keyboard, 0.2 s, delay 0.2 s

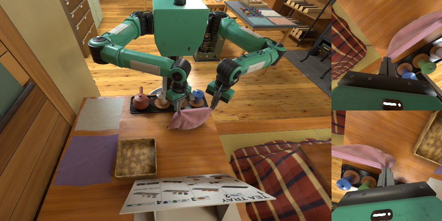R 69 546 479, 2 100 -4, -81 0 -58, 2. L 249 546 497, -3 100 -2, -77 -1 64, 2. Base. Camera 725, 2 76 65, 100 -2 0

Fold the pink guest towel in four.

R> d1 f12 s20 e1 L> d2 f11 s21 z2
